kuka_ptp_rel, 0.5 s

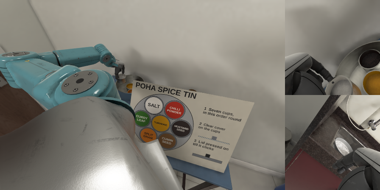R joints 7 94 -13 120 49 -73 88, 415 -500 999, 0 -1 -100, 67 -74 0, 96, tips 15 -12 123, 21 106 124, 4 106 125. L joints 102 133 -107 106 62 -47 35, 184 694 959, -1 0 -100, -64 -77 0, 34, tips 15 -13 124, 15 -81 125, 6 -45 63. Torso joints 341. Base. Head 68 45. Camera 87 75 1399, 26 66 -71, 93 -37 0

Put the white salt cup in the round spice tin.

R: PTP_REL {A1 0.02, A2 0.34, A3 0.03, A4 0.06, A5 0.27, A6 0.13, A7 0.10}
L: PTP_REL {A1 4.56, A2 -0.98, A3 -9.85, A4 -3.94, A5 -5.59, A6 6.18, A7 2.29}
L: GRIP(19.1)
L: SET_thumb({thumb_x 0.9, thumb_y -0.9, thumb_z -0.2})
SET_torso({t1 -1.2})
